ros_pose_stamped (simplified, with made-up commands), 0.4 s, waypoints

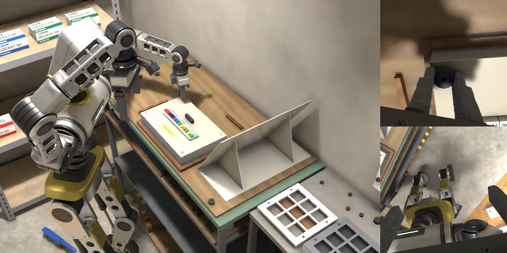R 297 -167 533, 0 0 -100, 0 -100 0, 110. L 294 456 95, 0 0 -100, 45 -89 0, 24. Base. Camera 664 -1083 1281, -16 74 -66, 98 19 -3
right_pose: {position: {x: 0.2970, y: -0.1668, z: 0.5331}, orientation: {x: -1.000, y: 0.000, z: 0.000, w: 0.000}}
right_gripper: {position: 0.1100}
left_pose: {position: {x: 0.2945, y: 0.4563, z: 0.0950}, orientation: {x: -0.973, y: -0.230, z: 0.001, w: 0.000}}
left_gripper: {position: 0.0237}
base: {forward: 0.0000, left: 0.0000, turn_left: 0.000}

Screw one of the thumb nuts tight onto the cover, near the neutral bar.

right_pose: {position: {x: 0.2977, y: -0.1669, z: 0.5327}, orientation: {x: -1.000, y: 0.000, z: 0.000, w: 0.001}}
left_pose: {position: {x: 0.2960, y: 0.4558, z: 0.0940}, orientation: {x: -0.969, y: 0.245, z: 0.001, w: 0.000}}
left_gripper: {position: 0.0000}
